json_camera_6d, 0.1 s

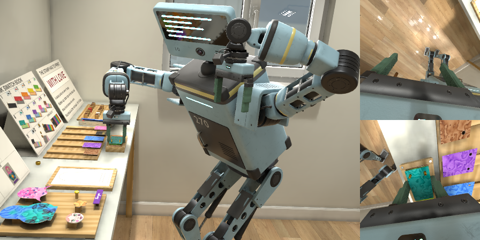R -273 83 1576, -7 96 27, -100 -5 -8, 53. L 149 -50 1082, -7 96 28, -56 -27 78, 110. Base. Camera 1378, 7 -96 -28
{"right": {"position": [-0.273, 0.083, 1.576], "rotation": [0.066, 0.278, -0.958, -0.996, -0.045, -0.082], "gripper": 0.053}, "left": {"position": [0.149, -0.050, 1.082], "rotation": [-0.823, 0.104, -0.558, -0.564, -0.270, 0.781], "gripper": 0.110}, "base": [0.000, 0.000, 0.000]}

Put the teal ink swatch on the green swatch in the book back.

{"right": {"position": [-0.273, 0.083, 1.576], "rotation": [0.067, 0.278, -0.958, -0.996, -0.045, -0.082], "gripper": 0.049}, "left": {"position": [0.149, -0.050, 1.082], "rotation": [-0.823, 0.104, -0.558, -0.564, -0.269, 0.781], "gripper": 0.110}, "base": [0.000, 0.000, 0.000]}
